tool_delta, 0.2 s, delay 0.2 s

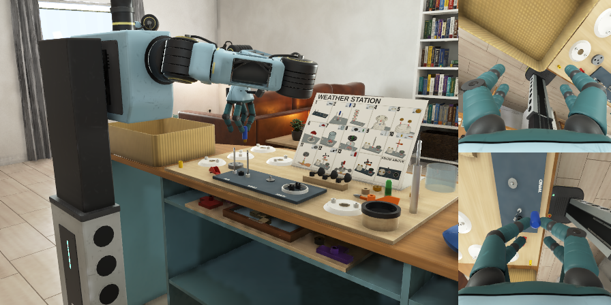R 31 229 1282, 0 100 -2, -66 -1 -75, 9, tips 19 -11 130, 19 14 130, -19 24 131, -19 -23 131. L -300 105 1648, 0 100 0, 97 0 -26, 91, tips 19 54 131, 19 -53 131, -19 -53 131, -19 53 131. Base. Camera 1292, 0 23 97, 100 2 0

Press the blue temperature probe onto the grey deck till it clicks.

R441447594501499510491t500526486i500459469m500500500r500500500 L500500500500500500501t500500500i500499500m500499500r500501500
